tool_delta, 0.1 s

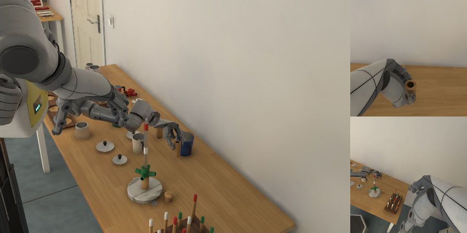R -152 369 581, -13 96 23, 87 0 49, 104, tips 9 -10 133, 25 112 135, 7 113 135, -11 113 131. L 64 927 1281, 40 79 -47, -70 -7 -71, 24, tips 15 -28 134, 26 -68 135, 7 -68 135, -11 -44 65. Base. Camera 1059, 3 52 85, 100 -6 0

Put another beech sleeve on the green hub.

R500500500 L524515476483499516485t501486497i499506498m500504498r500499497 B500500500
